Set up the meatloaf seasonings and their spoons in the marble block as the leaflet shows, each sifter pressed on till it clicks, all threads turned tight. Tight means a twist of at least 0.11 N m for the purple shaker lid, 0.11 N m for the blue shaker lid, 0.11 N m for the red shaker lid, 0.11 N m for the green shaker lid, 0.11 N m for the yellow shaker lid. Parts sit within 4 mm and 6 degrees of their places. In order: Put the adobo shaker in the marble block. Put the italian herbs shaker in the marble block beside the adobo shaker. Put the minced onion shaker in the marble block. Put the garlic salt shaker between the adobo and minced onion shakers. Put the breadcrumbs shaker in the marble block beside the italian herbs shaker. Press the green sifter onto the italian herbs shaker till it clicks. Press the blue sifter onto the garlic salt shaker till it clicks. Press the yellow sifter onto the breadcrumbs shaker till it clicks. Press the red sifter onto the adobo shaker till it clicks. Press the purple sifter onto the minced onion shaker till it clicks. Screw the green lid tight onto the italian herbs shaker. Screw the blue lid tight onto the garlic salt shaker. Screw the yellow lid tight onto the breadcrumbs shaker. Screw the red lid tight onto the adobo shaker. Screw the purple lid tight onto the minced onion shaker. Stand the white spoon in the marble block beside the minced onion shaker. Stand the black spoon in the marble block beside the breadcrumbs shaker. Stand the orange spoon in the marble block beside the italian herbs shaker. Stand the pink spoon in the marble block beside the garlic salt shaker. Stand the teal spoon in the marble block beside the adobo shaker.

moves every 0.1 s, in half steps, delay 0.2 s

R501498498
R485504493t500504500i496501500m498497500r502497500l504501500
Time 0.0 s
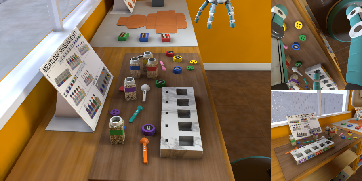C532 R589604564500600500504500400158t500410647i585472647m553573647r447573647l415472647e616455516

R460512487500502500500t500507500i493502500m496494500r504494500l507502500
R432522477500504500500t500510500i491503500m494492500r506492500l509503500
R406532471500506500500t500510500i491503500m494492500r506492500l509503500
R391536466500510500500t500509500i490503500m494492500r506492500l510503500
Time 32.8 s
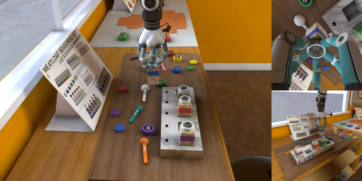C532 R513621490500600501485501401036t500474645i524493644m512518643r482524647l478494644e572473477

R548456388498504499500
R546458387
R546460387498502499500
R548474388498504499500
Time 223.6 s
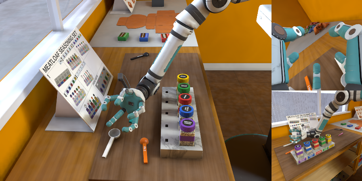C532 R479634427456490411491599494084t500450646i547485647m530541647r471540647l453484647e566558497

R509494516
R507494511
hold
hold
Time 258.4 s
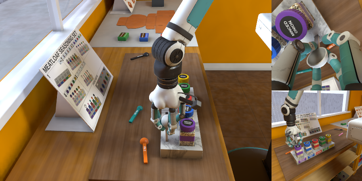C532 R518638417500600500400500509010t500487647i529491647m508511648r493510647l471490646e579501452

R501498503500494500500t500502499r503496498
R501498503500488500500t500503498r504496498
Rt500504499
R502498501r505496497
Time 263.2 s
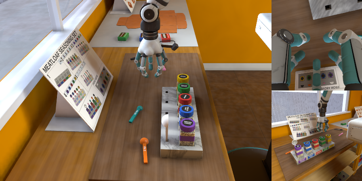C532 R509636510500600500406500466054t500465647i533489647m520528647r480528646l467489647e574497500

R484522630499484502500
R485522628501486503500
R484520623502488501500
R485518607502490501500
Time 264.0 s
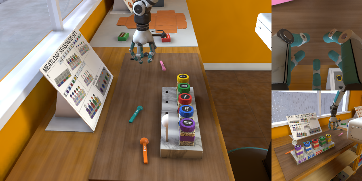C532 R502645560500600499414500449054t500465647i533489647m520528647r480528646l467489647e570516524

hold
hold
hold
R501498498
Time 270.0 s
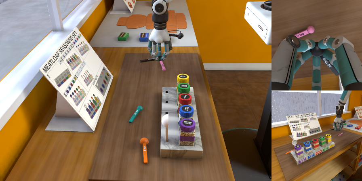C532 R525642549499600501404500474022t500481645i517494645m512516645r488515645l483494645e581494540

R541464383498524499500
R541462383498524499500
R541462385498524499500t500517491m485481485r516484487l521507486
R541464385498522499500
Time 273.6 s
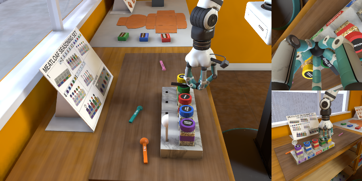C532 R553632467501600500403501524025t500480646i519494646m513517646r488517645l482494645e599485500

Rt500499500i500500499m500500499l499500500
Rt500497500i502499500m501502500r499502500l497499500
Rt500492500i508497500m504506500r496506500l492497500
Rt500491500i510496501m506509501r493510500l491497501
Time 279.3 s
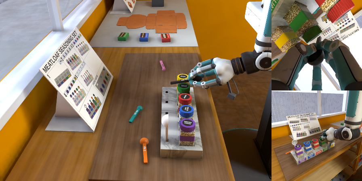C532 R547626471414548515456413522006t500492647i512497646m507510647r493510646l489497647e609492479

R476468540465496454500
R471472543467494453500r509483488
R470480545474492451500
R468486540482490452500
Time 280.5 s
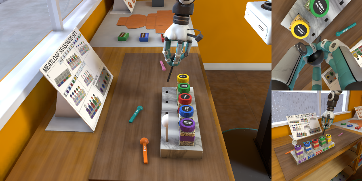C532 R530620490493599485403496522006t500492647i512497645m507510647r493510646l488497647e595482517

R486530497515482480500
R496514499
hold
hold
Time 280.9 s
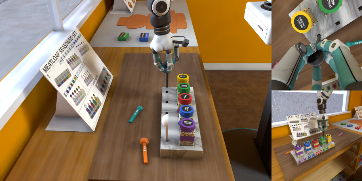C532 R525627490516599498401516506006t500492647i512497645m507510647r493510646l489497647e584492513

hold
R502504501504500501500
R504510499506500502500
R504514501
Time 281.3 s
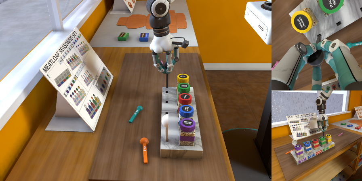C532 R525627490515599498401515507006t500492647i512497645m507510647r493510646l489497647e584492512

R503514503
R501512503i484503490r508483488l517503490
R502510501
R502510501
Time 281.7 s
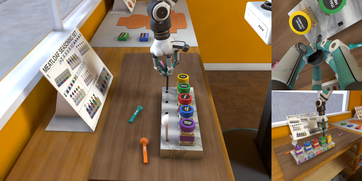C532 R526630490515599501401514507006t500492647i512497645m507510647r493510646l489497647e583494511

R501510503
R501512503
R503512503
R504506501
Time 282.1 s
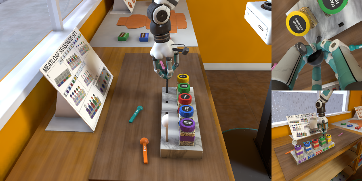C532 R525633490514599501401514507006t500492647i512497645m507510647r493510646l489497647e581496511

hold
Rt500516490m491483488r508483489l516503491
R501498503
R501500503
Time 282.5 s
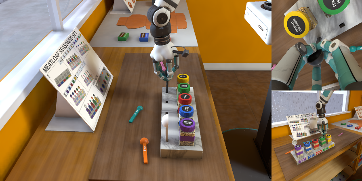C532 R526635490514599501401514507006t500491647i512497645m507510647r493510646l488497647e581496510

R501508503500502500500
R502516501500506500500
R500520500500506500500
R499518502499506502500
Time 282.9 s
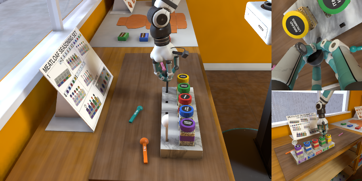C532 R525637490514599500401514509006t500491647i512496645m507510647r493510646l488497647e580497510

R501510503
hold
hold
Rt500495500i503499500m502503500r498503500l497499500
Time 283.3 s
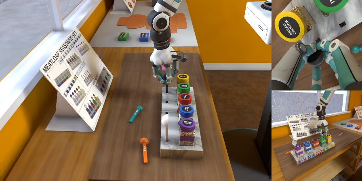C532 R525639490514599500402514512006t500491647i512496645m507510646r493510646l489497647e579499510

hold
Ri503499500l497499500
Rt500495500i503499500m502503500r498503500l497499500
Rt500495500i503499500m502503500r498503500l497499500
Rt500495500i503499500m502503500r498503500l497499500
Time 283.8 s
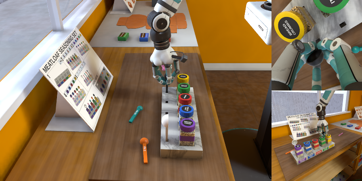C532 R525640490514599500402514512013t500487647i514495645m509512646r491512646l486496647e579499510

Rt500495500i503499500m502503500r498503500l497499500
Rt500497500i503499500m502503500r498503500l497499500
Ri503499500m502503500r498503500l497499500
Ri503499500m502503500r498503500l497499500
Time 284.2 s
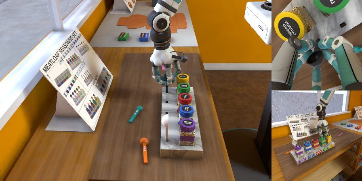C532 R525640490514599500402514512022t500480647i518494645m511515646r489515646l482494647e579499510

Ri503499500m502503500r498503500l497499500
Ri503499500m502503500r498503500l497499500
R504496501i504499500m502503500r498503500l497499500
R504480501i504499501m502503500r498503500l497499500
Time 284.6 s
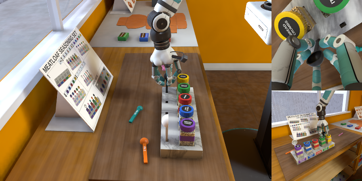C532 R525640490514599500402514512028t500480647i521493645m514518646r487519646l479493647e579499510

R501462503i504498501m502503500r498503500l497499500
R504444501i505498501m502503500r498503500l497499500
R510434501m502504500r497504500l497499499
R515434501i504499500m503504500r497504500l497499499
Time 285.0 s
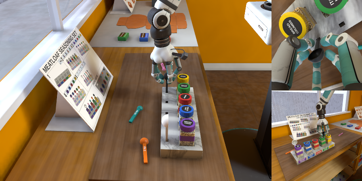C532 R525634490514599500402513512034t500479647i525492646m516522646r484522646l476492647e582495511

R516442501i505499501m503504501r497504501l497499500
R513466500501500498500m503504501r497503501l495498501
R506488500l495498501
Ri502499500l495498501
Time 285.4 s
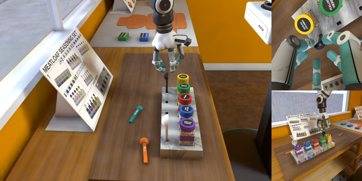C532 R528621490513599500402513512041t500479647i531490647m519526646r481526646l472491646e589488513

R501498503r500501500l497499500
hold
hold
hold
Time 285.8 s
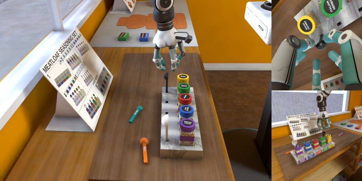C532 R528621489514599500402514512044t500479647i533489647m520528647r480528647l468489647e589488513

R503498503
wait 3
R491502476499506502500t500492500i494502500m497495500r503496500l505502500
R480508447499512504500
R470516420501520504500r503496500
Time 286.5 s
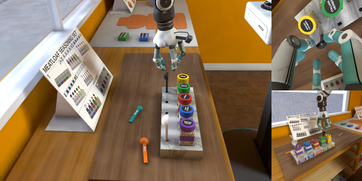C532 R528621489514599500402514512044t500479647i533489647m520528647r480528647l467489647e589488512

R459520402500530506500
R455522390499536508500
R454522385501540509500
R453522383501542509500
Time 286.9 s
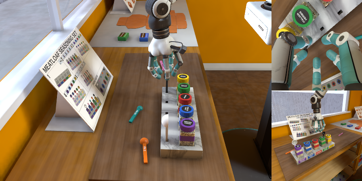C532 R520625470510599498405510530042t500472647i528491647m517523647r483524647l472491647e583498502

R450522384501542509500
R452522387503540509500
R455526390503536509500
R462546405502528507500
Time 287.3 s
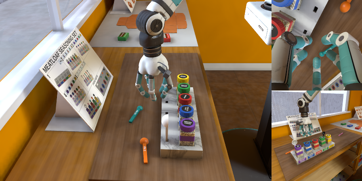C532 R508630444504600499419504558042t500472647i527491647m517523647r483523647l472491647e578514489

R471568429501518504500
R484574461499510504500
R496564488
R501536503
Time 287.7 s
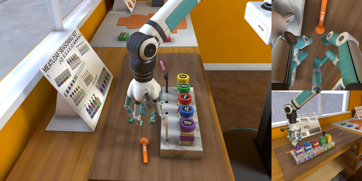C532 R500642425501600501431500572042t500472647i527491647m517523647r483523647l472491647e574537479

R501512503
hold
hold
R503520505
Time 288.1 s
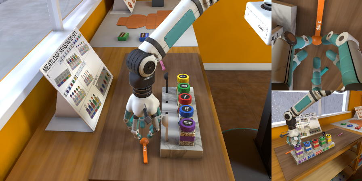C532 R500650424500600500431500573042t500472647i527491647m517523647r483523647l472491647e574541479

R502542507
R502546507
R501536503
R502520501
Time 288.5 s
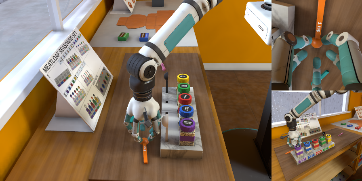C532 R500656425500600500431500573042t500472647i527491647m517523647r483523647l472491647e573546479

R503506503500498500500
R501498503t500499500
hold
hold
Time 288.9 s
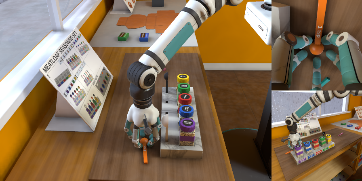C532 R500660425500600500431500572041t500472647i527491647m517523647r483523647l472491647e573549479

Rt500502500i498501500m499499500r501498500l502500500
Rt500506500i495502500m497496500r503496500l505501500
Rm495493500r503496500l508502500
Rt500506500i495502500m497496500r503496500l505502500
Rt500506500i495502500m496496500r503496500l505502500
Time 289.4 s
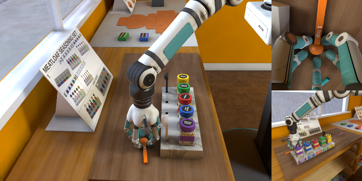C532 R500660425500600500431500572036t500475647i525492647m516521647r485521647l475492647e573549479

Ri495502500m497497500r503496500l504502500
Rt500502498i496501498m497497498r502497498l504501498
R503500503t500504497i492501495m496494496r504494496l507502496
R501500503t500506495i489502493m495492494r506492494l509503494
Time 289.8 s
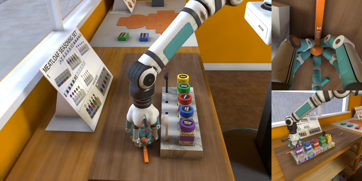C532 R500660425500600500431500572025t500480647i521494647m511516647r488517647l481494647e573549479

R489498501t500506497i491501495m496495496r504494496l506503496
R477496499500502500500t500504498i495499498m497497498r502497498l504502498
R483496501
Rt500505498i495498498
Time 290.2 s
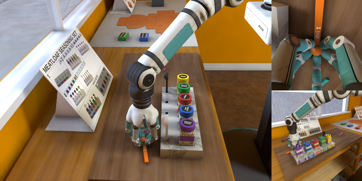C532 R498660425500600500431500572021t500480645i518496645m510514645r489515645l483494645e572554479

hold
hold
Rt500504499i496498499m498498499l503502499
Rt500501500i499499500m499499500r501499500l501501500
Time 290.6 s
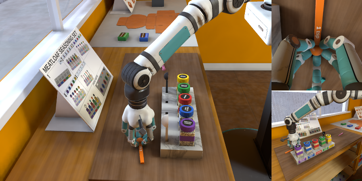C532 R496660425500600500431500573022t500480646i519496645m510514645r489516645l483494645e572555479

Rt500499500i501500500m500501500r500501500l499500500
Rr499501500
Rt500499499m501501499
Rt500499500i501499500r499501500l499499500
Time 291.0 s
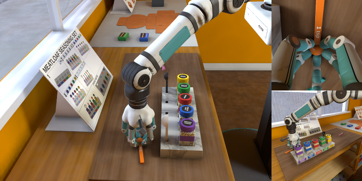C532 R496660425500600500431500573024t500479646i520496645m511515645r489516645l482494645e572555479

Rt500497500i503498500m502502500r498503500l497499500
Rt500492500i508496500m505506501r495506500l492498500
Rt500487500i511495501m507510502r493509501l489497501
Ri510495501m507510501r493509501l489497501
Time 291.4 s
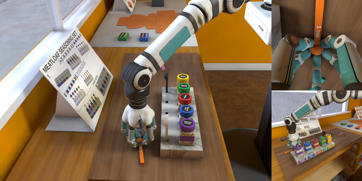C532 R496660425500600500431500573030t500475646i523494645m513517645r486519645l479493645e572555479

Rl492497501
Rm503505501
R503494503
R503472503l499500500
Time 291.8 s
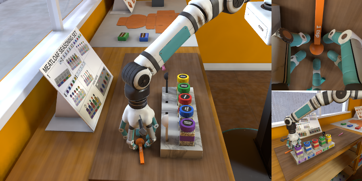C532 R496660425500600500431500573052t500465646i532490646m520527646r480528646l468489646e572555479

R501442503
R502410501
R504396501500494500500
R504416501500468500500
